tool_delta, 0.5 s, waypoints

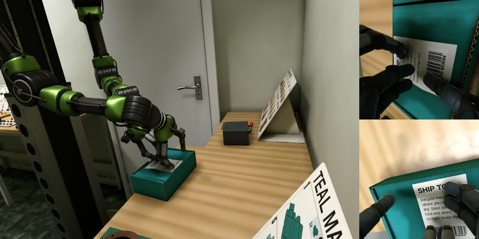R -58 352 673, 18 97 16, -61 24 -76, 66, tips 0 -42 145, 12 41 147, -12 41 147. L -124 355 692, 55 77 -31, -67 64 38, 12, tips 0 14 145, 12 -15 147, -12 -15 147. Base. Camera 1247, -4 31 95, 99 13 0

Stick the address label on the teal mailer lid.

R496506515503499499513t500500500i500509502m500518501 L500515492500500500507t500508502i500500500m500500500 B500500500
